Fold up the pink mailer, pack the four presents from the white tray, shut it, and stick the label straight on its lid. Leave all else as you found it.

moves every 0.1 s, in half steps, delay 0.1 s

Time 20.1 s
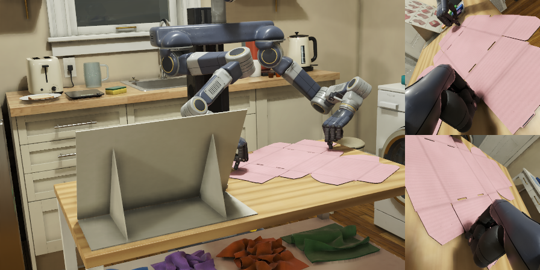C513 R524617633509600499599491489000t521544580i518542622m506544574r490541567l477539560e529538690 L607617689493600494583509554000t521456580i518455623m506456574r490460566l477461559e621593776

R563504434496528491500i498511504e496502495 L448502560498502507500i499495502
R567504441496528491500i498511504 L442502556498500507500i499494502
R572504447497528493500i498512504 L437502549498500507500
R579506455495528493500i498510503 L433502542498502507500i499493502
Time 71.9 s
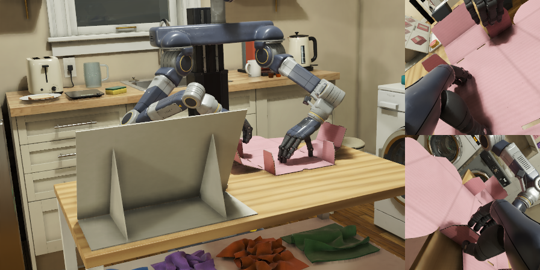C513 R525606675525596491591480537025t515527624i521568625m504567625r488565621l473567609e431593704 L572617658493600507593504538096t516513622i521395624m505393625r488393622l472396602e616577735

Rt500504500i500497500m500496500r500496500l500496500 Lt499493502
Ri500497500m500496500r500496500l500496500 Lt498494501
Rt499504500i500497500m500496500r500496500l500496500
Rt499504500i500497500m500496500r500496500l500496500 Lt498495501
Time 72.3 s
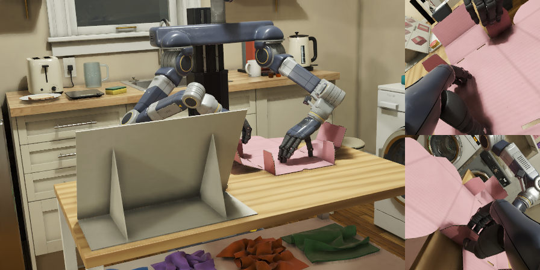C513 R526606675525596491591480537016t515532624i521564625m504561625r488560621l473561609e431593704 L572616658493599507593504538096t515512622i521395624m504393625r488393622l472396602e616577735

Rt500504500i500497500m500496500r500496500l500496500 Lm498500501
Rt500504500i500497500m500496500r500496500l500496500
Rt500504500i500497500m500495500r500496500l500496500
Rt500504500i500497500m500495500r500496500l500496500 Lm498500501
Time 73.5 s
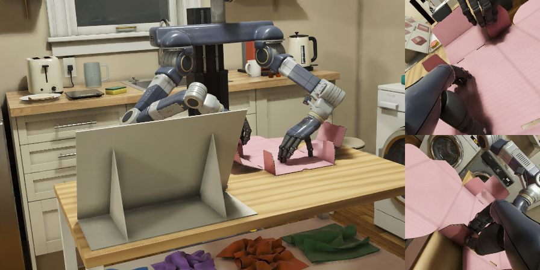C513 R526606674522598501591480537003t515536625i521553626m505553626r487554622l473553609e432590699 L572617658493599507593504538096t515513622i521395624m504393625r488393622l472396602e616577735

R511494472525494510500t501515495i500494496m500495498r500498499l500496500
R511494468525494510500t501519494i500494497m500495498r500498499
R514498463524496508500t501517494i499494496l500497500
R517502459522496509500t500516494i499492496m500494497 Lm500501501
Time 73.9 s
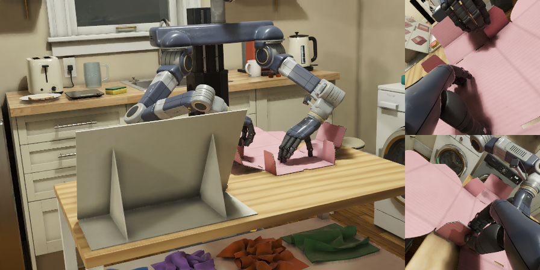C513 R528605669513597521591479537000t516540624i521553626m504553626r487552621l473550609e439584688 L572617658493600507592504538096t515512622i521395624m502393625r488393622l472396602e616577735

R519508459518496508500i499491496m500492497
R518516457513498506500t499514495 Lm502502501
R516526458508500504500e533484475 Lm503502501
R514536463505500502500e527488481
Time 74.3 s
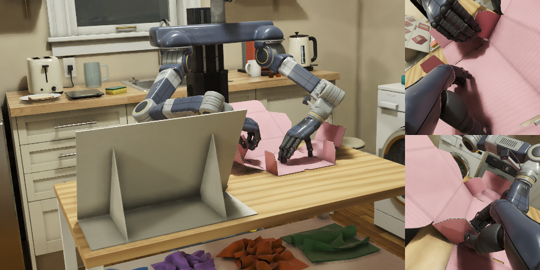C513 R531606661508594534590479537000t517541624i521554625m504554627r487552621l473549609e447579679 L572617658493600507592504539096t515512622i521395624m501392625r488393622l472396602e616577735

R510534475m501491494 Lm504503501
Lm504503502
R497506503496502500500t497512496m501490494 Lm504503502
R492494514490502497500 Lt496496500m504504502
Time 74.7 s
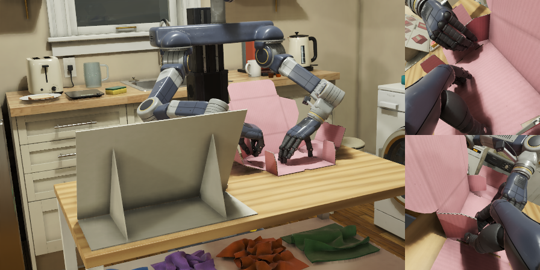C513 R533610657507593536591479537000t517541624i521554625m505554627r487552621l473549609e452577677 L572617658493600507592504539096t516512623i521395624m502392625r488393622l472396602e616577735

R491488521486502497500 Lm505504502
R492484524485504495500
R488484530482504492500 Lt496495501m505505502
R483484541477506489500 Lt495495501
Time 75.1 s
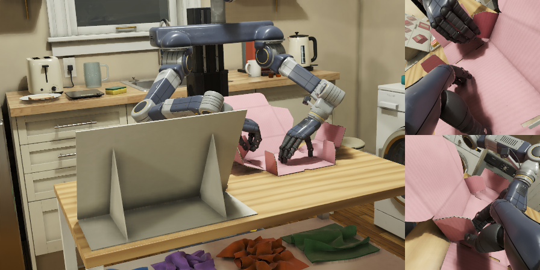C513 R531606662512596525590479537000t516540624i521553625m505553626r487552621l473549609e444581682 L572617658493600507592504539096t517512622i521395624m503392625r488393622l472396602e616577735

R486486535480506493500
Rt499514494i500492497 Lm504505502
Lt495494501
R502496499500500500500
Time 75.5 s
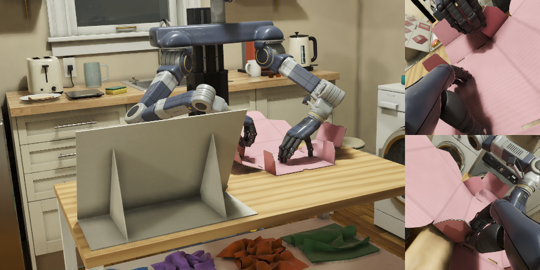C513 R529605666516597516591479537000t515539625i521552625m505552626r487552621l473549609e439584687 L572617658493600507592504539096t516513622i521395624m505393625r488393622l472396602e616577736

hold
Rt499516494i499494498 Lt494495501m501505503
hold
R500500500
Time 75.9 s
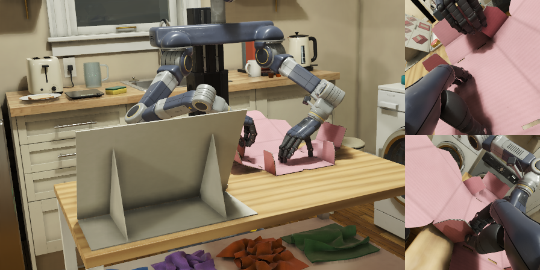C513 R529605666516598516591479537000t515539624i522552625m505552625r487552621l473549609e439584687 L572616658493600507592504539096t516513622i521395624m506393625r488393622l472396602e616577736

Lt494494501m501505502
Lm501505502
Lm500505501
R500500500
Lm500505501
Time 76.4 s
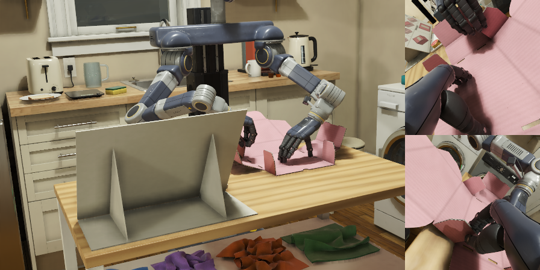C513 R529605666516597516591479537000t515539624i521552625m505552625r487552621l473549609e439584687 L572617658492599507592505539096t515513622i521395624m505394626r488393622l472396602e616577736

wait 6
Rt500516494m500491495
Rt500510497i499496499m500494497 Lm501505502
Rt500502499i500499499m500499499
Rt500499500i500501500m500501500r500501500l500501500 Lt496495500
Rt500498500i500503500m500503500r500503500l500503500
Rt500497500i500504500m500504500r500504500l500504500
